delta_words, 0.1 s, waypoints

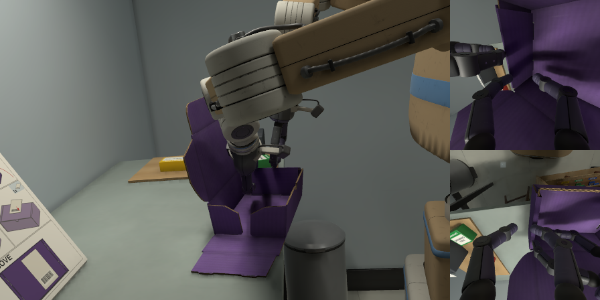R 86 264 933, -20 98 5, -31 -1 -95, 22, tips 0 -21 146, 0 17 145. L 29 286 897, 10 70 71, -23 71 -66, 35, tips 0 22 146, 0 -29 147. Base. Camera 344, -3 24 97, 99 11 0

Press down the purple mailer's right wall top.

R down 9 tipright 1 open 36t500500500i500535505 L down 19 near 6 tipnear 4 ccw 1 close 15t500500500i500545480 B500501500
